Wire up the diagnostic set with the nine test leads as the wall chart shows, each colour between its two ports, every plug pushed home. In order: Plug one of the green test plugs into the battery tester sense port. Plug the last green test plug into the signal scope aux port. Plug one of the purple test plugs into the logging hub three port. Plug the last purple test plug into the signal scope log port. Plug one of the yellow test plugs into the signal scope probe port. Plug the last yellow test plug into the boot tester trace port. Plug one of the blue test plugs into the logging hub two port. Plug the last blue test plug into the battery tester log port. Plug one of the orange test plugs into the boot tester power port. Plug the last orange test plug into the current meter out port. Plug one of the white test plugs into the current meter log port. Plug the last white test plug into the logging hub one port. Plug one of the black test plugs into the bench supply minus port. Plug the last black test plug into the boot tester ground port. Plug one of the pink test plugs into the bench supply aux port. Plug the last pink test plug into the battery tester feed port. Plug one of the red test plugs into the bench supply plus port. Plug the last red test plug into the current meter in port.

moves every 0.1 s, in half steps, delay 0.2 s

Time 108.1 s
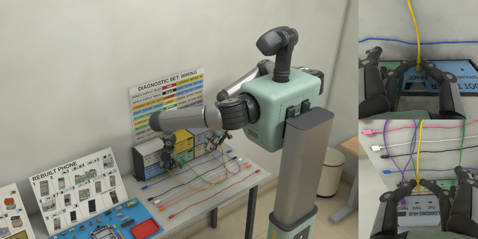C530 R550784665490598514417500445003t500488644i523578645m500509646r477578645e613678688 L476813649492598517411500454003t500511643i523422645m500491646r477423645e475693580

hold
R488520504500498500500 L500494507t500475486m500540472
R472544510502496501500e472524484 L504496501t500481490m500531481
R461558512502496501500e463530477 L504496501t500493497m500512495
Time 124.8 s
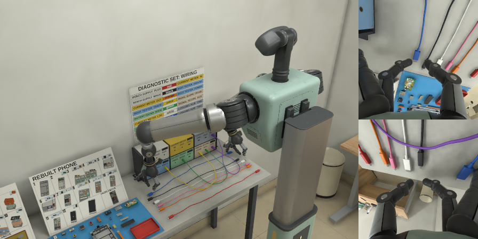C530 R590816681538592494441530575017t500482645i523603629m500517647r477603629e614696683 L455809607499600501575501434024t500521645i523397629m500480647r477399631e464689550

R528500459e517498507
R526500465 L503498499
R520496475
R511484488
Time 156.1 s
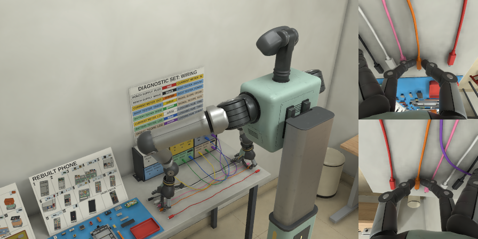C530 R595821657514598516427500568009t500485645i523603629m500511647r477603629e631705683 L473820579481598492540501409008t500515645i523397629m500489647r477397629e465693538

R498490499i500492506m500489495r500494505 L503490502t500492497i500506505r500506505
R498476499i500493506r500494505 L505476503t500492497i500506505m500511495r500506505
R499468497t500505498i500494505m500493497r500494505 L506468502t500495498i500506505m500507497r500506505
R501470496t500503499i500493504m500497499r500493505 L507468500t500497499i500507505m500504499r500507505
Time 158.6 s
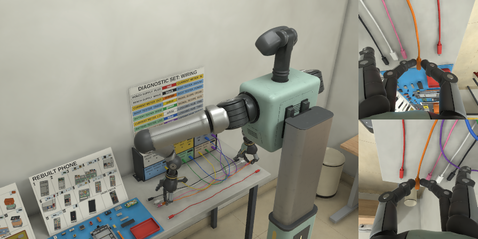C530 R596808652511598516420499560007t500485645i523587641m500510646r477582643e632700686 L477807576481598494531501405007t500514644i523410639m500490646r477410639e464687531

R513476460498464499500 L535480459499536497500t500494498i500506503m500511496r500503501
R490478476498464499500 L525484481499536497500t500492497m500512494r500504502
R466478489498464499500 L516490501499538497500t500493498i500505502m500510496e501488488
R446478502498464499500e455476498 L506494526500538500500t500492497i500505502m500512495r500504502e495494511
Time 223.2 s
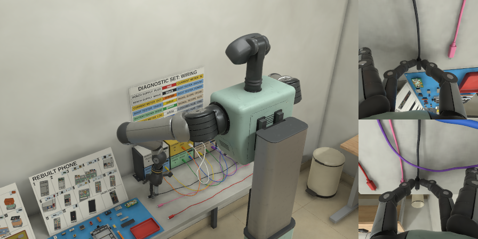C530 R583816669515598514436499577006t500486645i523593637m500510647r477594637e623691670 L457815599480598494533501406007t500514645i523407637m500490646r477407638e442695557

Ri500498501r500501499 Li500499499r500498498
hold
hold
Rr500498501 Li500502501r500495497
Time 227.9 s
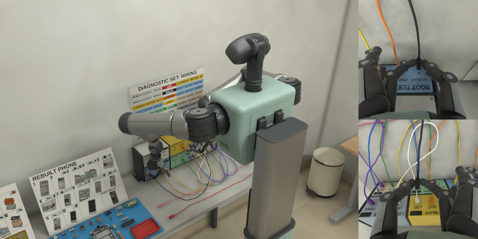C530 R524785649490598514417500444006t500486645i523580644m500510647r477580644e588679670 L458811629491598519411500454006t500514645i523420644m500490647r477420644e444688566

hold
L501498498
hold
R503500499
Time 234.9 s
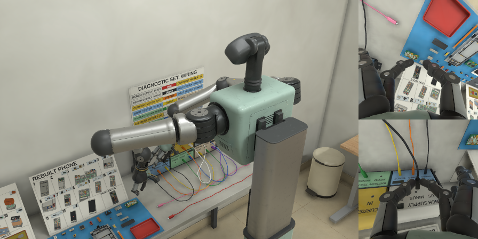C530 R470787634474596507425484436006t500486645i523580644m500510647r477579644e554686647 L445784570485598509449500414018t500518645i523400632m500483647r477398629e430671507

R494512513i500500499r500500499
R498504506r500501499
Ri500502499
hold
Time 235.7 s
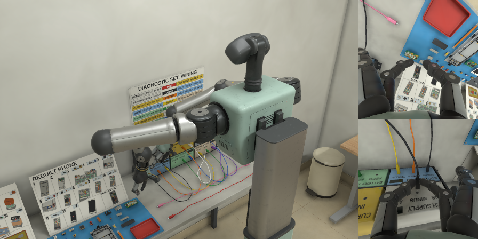C530 R468790637474596507425484436006t500486645i523580644m500510647r477579644e553688645 L446784570485598509449500414018t500518645i523400632m500483647r477398629e430671507

hold
L504496501
hold
hold
R502498504497500501500t500508497i500501500m500488495r500502499
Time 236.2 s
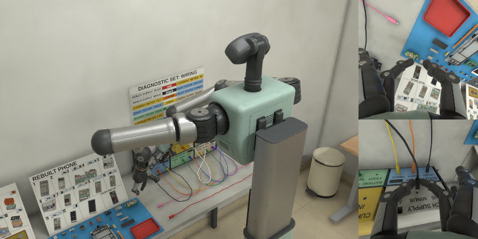C530 R468790637474596507425484436006t500486645i523580644m500510647r477579644e553688645 L446783571485598509449500414018t500518645i523400632m500483647r477398629e430671508

R499498509t500513495i500502499m500481491r500503499
R498498511497500501500t500515493i500499500m500478489r500501500
R497498508t500515493i500498501r500499501
R497498508m500478488r500497501
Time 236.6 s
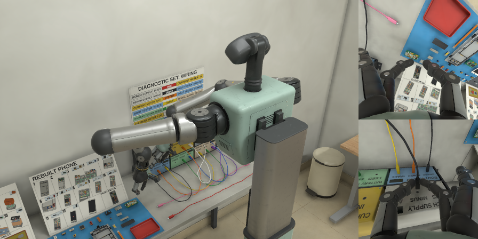C530 R467790638474596506425483436005t500486645i523581644m500510647r477581643e553688645 L446783571485598509449500414018t500518645i523400632m500483647r477398629e430671508

R498496506i500498501r500497501
R498496506
R498498506t500517492m500473485
Rt500520490m500469482
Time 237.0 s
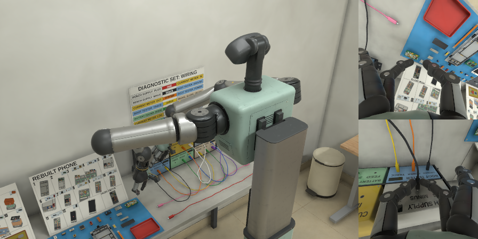C530 R466790640474596505425483436005t500487645i523579645m500510647r477578645e552688644 L446783570485598509449500414018t500518645i523400632m500483647r477398629e430671508

Rt500523488m500466478
Rt500526486m500462474
Rt500528484m500459470
R499498504t500529483m500458468
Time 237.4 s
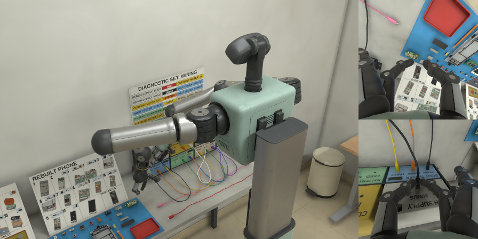C530 R466790640474596505425483436004t500487645i523578645m500509647r477578645e552688644 L446783570485598509449500414018t500518645i523400632m500483647r477398629e430671508

R497496508
R496496509
R495496511
R495498511
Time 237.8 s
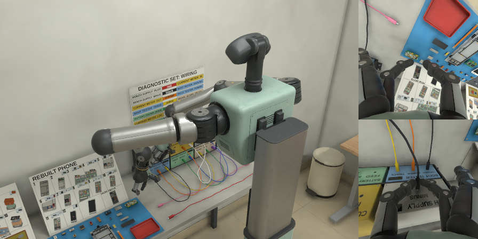C530 R466790640474596505425483436004t500488644i523578645m500509646r477578645e551688644 L446783570485598509449500414018t500518645i523400632m500483647r477398629e430671508

R496498514
R494496516
R492496516
R491498518
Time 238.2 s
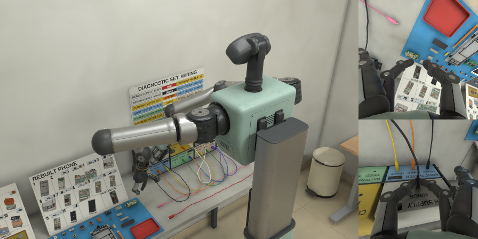C530 R466790640474596505425483436004t500488644i523578645m500509646r477578645e551688643 L446783570485598509449500414018t500518645i523400632m500483647r477398629e430671508

R491498518
hold
R494496516501502503500
hold
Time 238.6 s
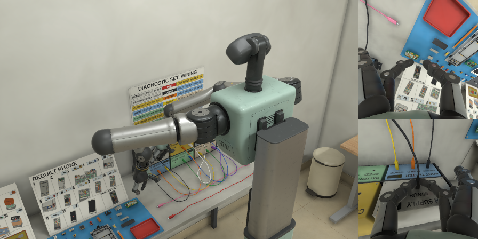C530 R465790641474597504425483436004t500488644i523578645m500509646r477578645e550688642 L446783570485598509449500414018t500518645i523400632m500483647r477398629e430671508

hold
R497496508 L508508506500492500500
R502496501t500522488m500466478 L517518511500482500500
R502498501t500508497m500487495 L527528518502474501500
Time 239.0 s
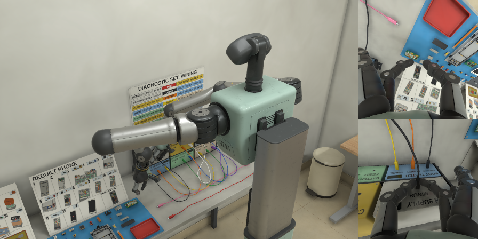C530 R465790641474596504425482437004t500488644i523578645m500509646r477578645e551688643 L446784571485598509451500413018t500518645i523400632m500483647r477398629e430672509

R502498501502500501500t500499500m500500501 L533532519501468503500
Rm500501500 L535532519501466503500e499520574
R502494501e495494497 L535532519501466503500e503524572
R505486496t500500499m500500499e496488502 L534532518502466501500e509530562
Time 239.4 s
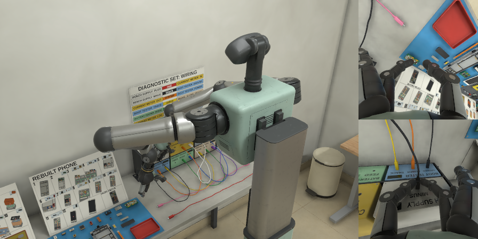C530 R465790641474596505425483437007t500486644i523578645m500511648r477578645e551688643 L451790574483598506469500405018t500518645i523400632m500483647r477398629e429675518

R509474489t500497500i500502499m500502499r500502499 L532532517502464501500
R519460475t500494500i500509495m500506499r500509496 L534532518501464503500
R532452463t500495501i500514492r500513493 L534532521501466503500
R544452455500504500500i500514492m500504500r500517490 L535534519502466501500
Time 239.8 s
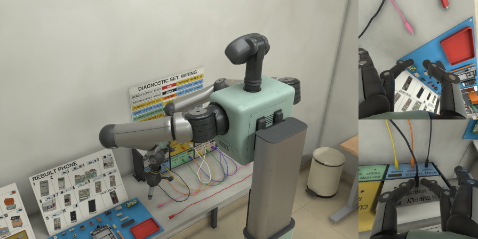C530 R466785639473596505425483437012t500484644i523580644m500514647r477580644e553684647 L459799579480598501499500400018t500518645i523400632m500483647r477398629e432683536

R558460460499510497500t500499500i500512492r500515490 L534534518502466501500
R578482480499520497500i500510493r500511492e538496533 L534534518502468501500
R592508506499528497500i500508494r500507494e549504538 L531532518502472501500
R596522521499534494500i500506495 L527526518502478501500
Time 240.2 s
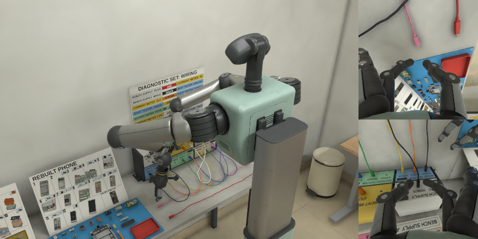C530 R479777631475596507419483443018t500481645i523596634m500517646r477598633e560681654 L466807583480598496524501403018t500518645i523400632m500483647r477398629e437692546

R598524527499536494500i500504497 L523520513499482502500
R595518527501536496500 L514510504
R596514526501536496500 L506502502
R593508524501538496500 Le499494504
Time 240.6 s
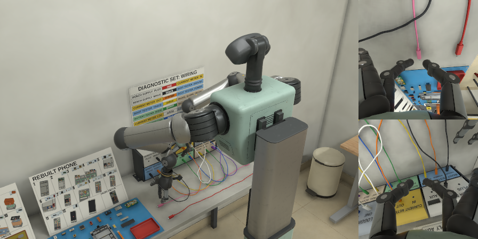C530 R500782637480597513407486466018t500481645i523603629m500517646r477602629e573685662 L470812586480598493537501407018t500518645i523400632m500483647r477398629e440697551

R590506524499538494500
R590506527499536494500e548488522
R590506527501536496500e543476522
R591504525501536496500e544476520
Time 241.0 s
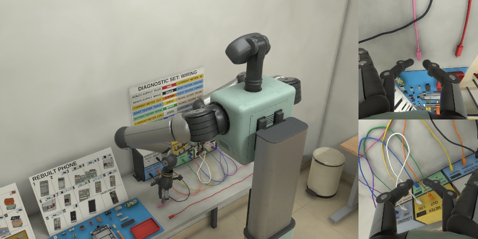C530 R520784643488598517401489494018t500481645i523603629m500517646r477602629e585685667 L471812586480598493537501407018t500518645i523400632m500483647r477398629e440696552

R590504524499536494500e545476518
R590504524499536494500e546482514
R589504526501536496500e556490513
R591506525501538496500e563498511
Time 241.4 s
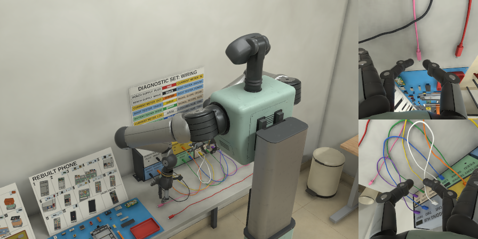C530 R537785648495598519402492518018t500481645i523603629m500517646r477602629e593681670 L470812586480598493537501407018t500518645i523400632m500483647r477398629e440696552

R591506525499538494500e567500508
R591510525499536494500e569502505
R589518526499534497500e568504500
R587534525499532497500
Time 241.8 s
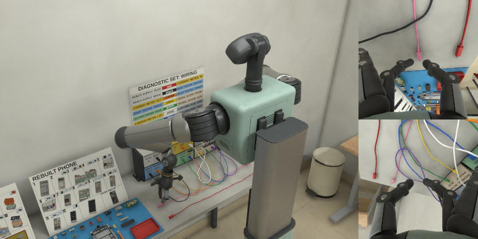C530 R557787654504598518411495545018t500481645i523603629m500517646r477602629e607680673 L471812586480598493537501407018t500518645i523400632m500483647r477398629e440696552

R584548522499528497500
R576560520499524497500
R569568520499520497500
R561566517499516497500
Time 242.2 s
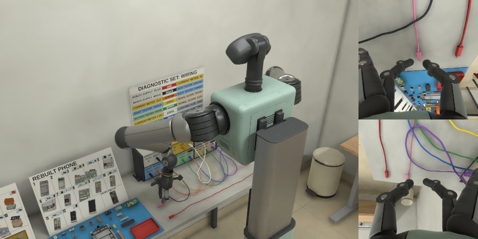C530 R578797660511598516425498566018t500481645i523603629m500517646r477602629e626684671 L471812586480598493537501407018t500518645i523400632m500483647r477398629e440696552

R557558516501516498500
R544546513500514500500
R532532507500508500500
R518518502
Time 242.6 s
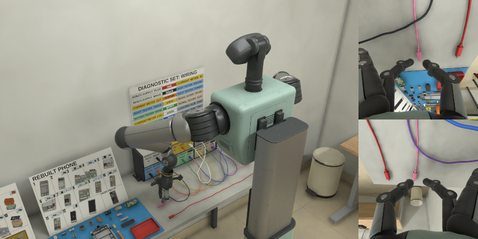C530 R589810663515598514433499574018t500481645i523603629m500517646r477602629e632689669 L471812586480598493537501407018t500518645i523400632m500483647r477398629e440696552

R504504501502502501500
R501498498
hold
hold
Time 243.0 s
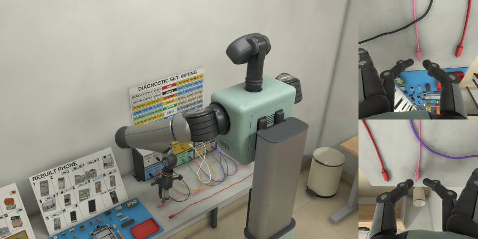C530 R592813664515598514436499576018t500481645i523603629m500517646r477602629e634691668 L471812586480598493537501407018t500518645i523400632m500483647r477398629e440696552

hold
R499498497
R498498496 L499500497
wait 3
R503510499 L498510499500498500500
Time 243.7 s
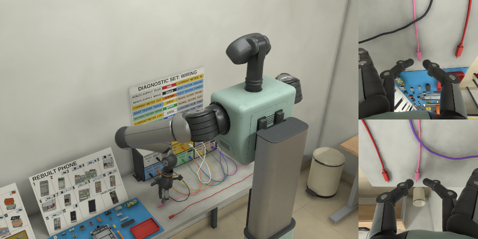C530 R592813664515598514435499576018t500481645i523603629m500517646r477602629e634691668 L471812586480598493537501407018t500518645i523400632m500483647r477398629e440696552

R503520499500502500500 L498520499
R503524499 L500524500
R503522499 L500522500
R502520497 L499520497
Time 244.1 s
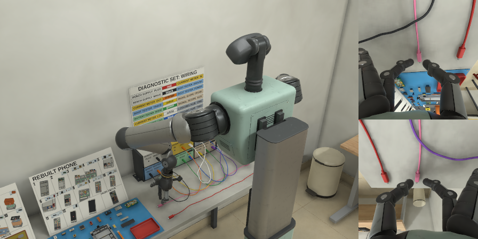C530 R593815664515598514436499577018t500481645i523603629m500517646r477602629e634692668 L470814586480598493537501407018t500518645i523400632m500483647r477398629e441698552

R499516497 L499518497
R501514498 L501514498
R501510498 L501510498
hold
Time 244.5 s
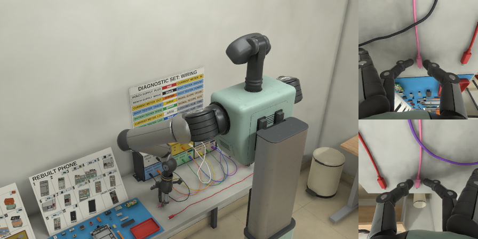C530 R593820664515598514436499577018t500481645i523603629m500517646r477602629e632695667 L470819586480598493537501407018t500518645i523400632m500483647r477398629e443701552

Rt500499501 L501504498t500501501
R500504500
hold
Rt500500501m500499500 Lt500500501i500497497m500502500
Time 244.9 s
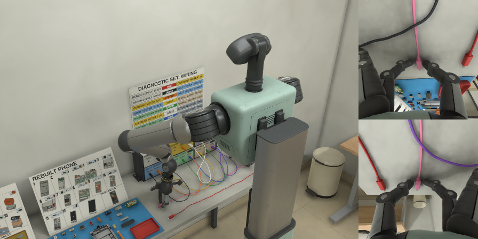C530 R593821664515598514436499577018t500482644i523603629m500517646r477602629e632695667 L470820586480598493537501407017t500518644i523400632m500483647r477398629e443701552

Rt500503501m500495500 Lt500496501m500505500
L503504499
Rt500504500 Lt500496500m500505500
Rt500504500m500495500 L502504501503498499500t500495500m500506500
Rt500505500m500495500 Lt500495500
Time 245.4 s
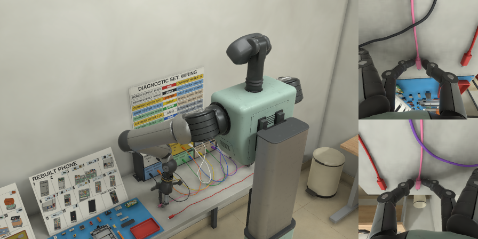C530 R593821664515598514436499577012t500483645i523603629m500513646r477602629e632695667 L470820586480598492537500407010t500515645i523401632m500487647r477398629e443701553

Rm500495500 Lt500499500m500503499
Rt500501500m500498499 L501504503502500501500t500496498i500498498m500507496r500502502
Rt500504498i500499501m500494497r500498502 Lt500493496i500501501m500512494r500506505
R499504502t500507497i500495504m500489495r500495504 Lt500491496i500504503m500513494
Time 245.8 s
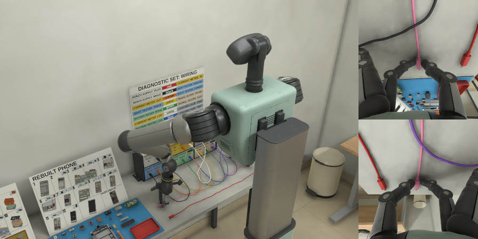C530 R593821664515598513436500577008t500484645i523603629m500511647r477602629e632695667 L470820586480598493538501407008t500515645i523401633m500489647r477398630e443701552

R498492499t500508497i500492506m500488495r500494505 L502492501i500506504m500511495r500506505
R497478498t500508497r500494505 L503478502i500506504r500506505e495486504
R498468496i500494505m500491496r500494505 L504468501t500493498i500507504m500509496r500506505e494480506
R497468493t500504499i500493504m500495498r500493505 L506468499t500496499i500507504m500506498r500506504
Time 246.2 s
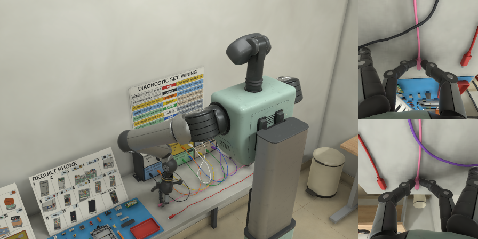C530 R592819664515598514436499577006t500485644i523595635m500509646r477597634e633695667 L471818587480598493538501408006t500514644i523408637m500490646r477404635e442700553

R498480496t500503499i500493504m500496499r500493505 L504480498t500497499m500505498r500502501
Ri500497502 Lr500499499
Ri500497502r500497502 Li500500501r500501500
Ri500499501m500495498 Li500499499
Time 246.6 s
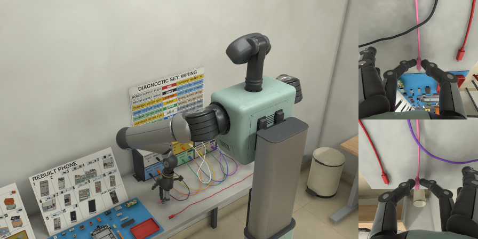C530 R592815664515598514436499577007t500485645i523589639m500510647r477590639e634692667 L471814587480598494538502407007t500514645i523414641m500490646r477409638e441698553

Rt500504499m500493497 Lt500495498m500507497
Rt500505498i500497501m500492496r500498501 Lm500508497r500504502
R501496496t500506498i500496502r500497501 L501496498t500494498i500503502r500506503
R501486496500496500500i500495502m500492497r500497502 L503486499i500504503r500506503
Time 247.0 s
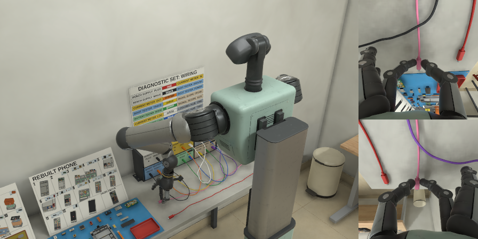C530 R592815664515598514436499577007t500485645i523587640m500510646r477588640e634692667 L471814587480598493538501408007t500514645i523414640m500490646r477412640e441698553

R500474493500488500500i500496502r500496502 L505474496500502500500i500505503r500505503
R511466476500478500500r500495502 L518468476500510500500
R526466457498470499500r500497501e530478498 L533466455499520497500
R536472442497466501500i500499501r500498501e539478495 L544468438499528497500
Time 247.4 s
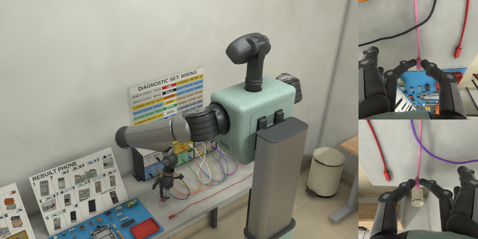C530 R593810662514598515429499571007t500485644i523582643m500510646r477583643e637690667 L473809585480598494535501406007t500514645i523418643m500490646r477418643e440696552

R541476436497466501500e544486488 L549474427499532497500
R536478435497466501500e542490487 L550476425499532497500
R525480442497464501500e539496485 L541476436499532497500
R502482453498464499500e522510488 L513472477497528498500
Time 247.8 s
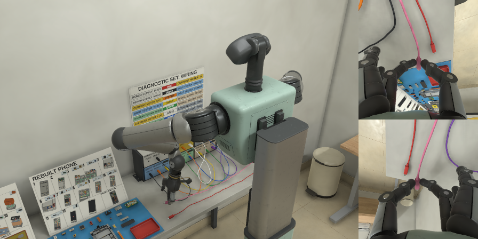C530 R600805650510598516415500553007t500485644i523581643m500510646r477581643e644687666 L482804572481598498516501401007t500514645i523419644m500489646r477419643e438695547

R478482464498466499500e490512501 L485464519498522499500
R446482480499466497500e445512521 L464464550498514499500t500494498i500502501m500511496r500502501
R421482495501466498500e413510529 L453466567498506499500t500495498m500509496
R409482499502468497500 L449466569500504500500
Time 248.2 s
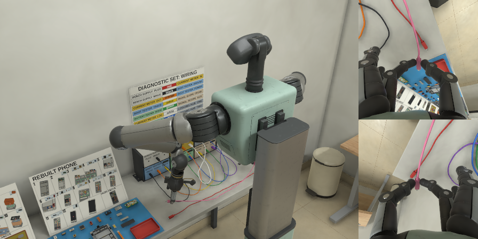C530 R596801641505598517403501525007t500485644i523581644m500510646r477581644e644688665 L482796573482598501495500400007t500514645i523419644m500490646r477419644e435689545

R405482501502468497500 L449464569500504500500e492460509
R406482500501470496500 L450464568500504500500i500499500e496460514
R405480501502468497500e393490513 L452464571502504501500
R407480503501470498500e403482508 L457474565500504500500
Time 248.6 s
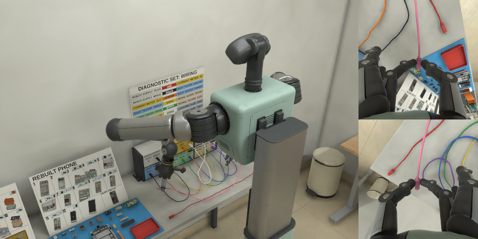C530 R575797642503598519400503501007t500485644i523581644m500510646r477581644e622690670 L470788589483598501492500400007t500514645i523420644m500490646r477420644e434680547

R407478503501470498500 L460480560
R407478503501470498500 L466486547502502501500
R405478501501470498500 L476488537
R407478503502470497500 L489494517
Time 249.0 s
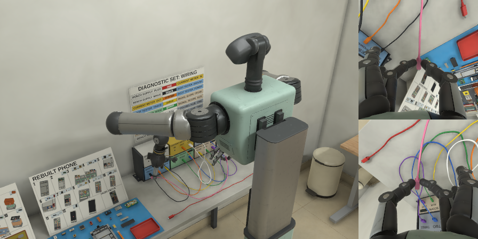C530 R554793642500598520403504477007t500485644i523581644m500510646r477581644e602687671 L461784602482598502490500401007t500514645i523419644m500490646r477420644e435676550

R408480501501470498500e425480486
R406488500501470498500e427484483 L501498498
R405498501501472498500
R407514503501478498500
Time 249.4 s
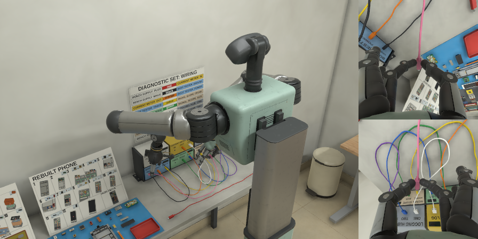C530 R532789643497598520411506455007t500485644i523581644m500510646r477581644e585683668 L459784604482598502490500401007t500514645i523419644m500490646r477420644e435676551

R411528503500480500500
R415540501500482500500i500499500m500491496r500499500
R420546504500486500500t500507497i500498501m500489495r500498501
R430548508500488500500t500508497i500498501m500487494r500498501
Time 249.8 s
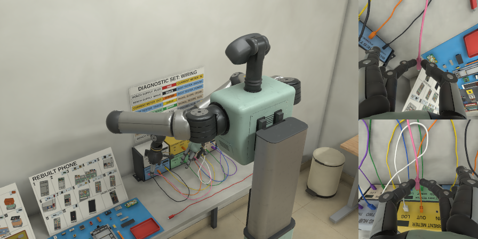C530 R514794644495598520418508443007t500485644i523581644m500510646r477581644e574685662 L459784604482598502490500401007t500514645i523419644m500490646r477420644e435676551

R438546514502490501500t500510496i500498501m500485493r500498501
R453540519501494503500t500511496m500484493
R470532523501496503500t500512495m500482491
R481528525
